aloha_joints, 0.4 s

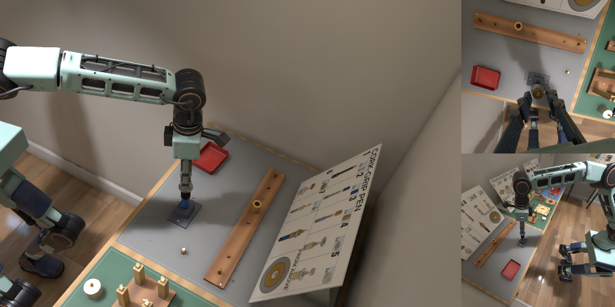R joints 9 43 37 67 -24 77 -173, 616 116 161, 1 1 -100, 31 -95 0, 35. Torso joints 262. Base. Camera 828 -483 963, -12 66 -74, 95 29 11
[0.160, 0.742, 0.642, 1.170, -0.423, 1.351, -3.015, 0.25, 0.262, 0.000, 0.000, 0.000]

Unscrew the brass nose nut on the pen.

[0.089, 0.713, 0.503, 1.171, -0.323, 1.330, -2.387, 0.25, 0.262, 0.000, 0.000, 0.000]
